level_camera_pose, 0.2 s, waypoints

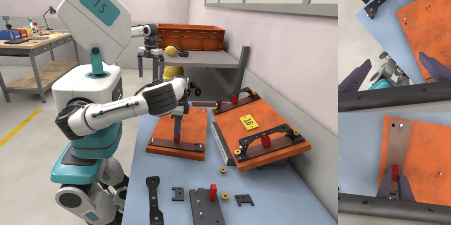R 60 550 807, 0 100 0, 19 0 98, 15. L -93 388 1152, 0 100 0, 88 0 -47, 128. Base. Camera 1497, 2 47 88, 100 -4 0
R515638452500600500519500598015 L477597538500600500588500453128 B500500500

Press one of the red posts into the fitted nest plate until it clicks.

R515638452500600500519500598000
